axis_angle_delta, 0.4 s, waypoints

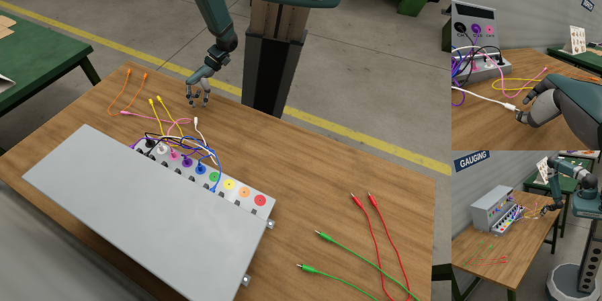R 416 -168 872, 51 22 -83, 40 -92 0, 10, tips 15 29 124, 15 65 125, 6 43 74. Camera 929 135 1447, -51 -20 -83, -35 94 -1

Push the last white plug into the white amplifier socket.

position: 0.1 0.1 -0.6; rotation: -0.35 0.54 -0.77 0.1; gripper: 1.1; thumb: 0.0 0.0 0.0; index: 0.0 0.0 0.0; middle: 0.0 0.0 0.0
